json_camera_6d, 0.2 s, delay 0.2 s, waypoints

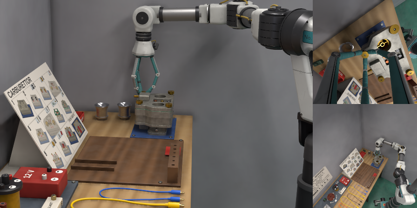R -54 -47 2027, -2 96 28, 42 27 -87, 18, tips 0 -15 199, 15 7 199, -12 8 198. Base. Camera 644, 2 -96 -28
{"arm": {"position": [-0.054, -0.047, 2.027], "rotation": [0.907, -0.098, 0.410, 0.420, 0.266, -0.868], "gripper": 0.018, "thumb": [0.000, -0.015, 0.199], "index": [0.015, 0.007, 0.199], "middle": [-0.012, 0.008, 0.198]}, "base": [0.000, 0.000, 0.000]}

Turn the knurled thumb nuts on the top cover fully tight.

{"arm": {"position": [-0.053, -0.048, 2.027], "rotation": [0.962, 0.098, -0.256, -0.273, 0.268, -0.924], "gripper": 0.003, "thumb": [0.000, 0.000, 0.193], "index": [-0.008, -0.002, 0.191], "middle": [0.005, -0.004, 0.191]}, "base": [0.000, 0.000, 0.001]}
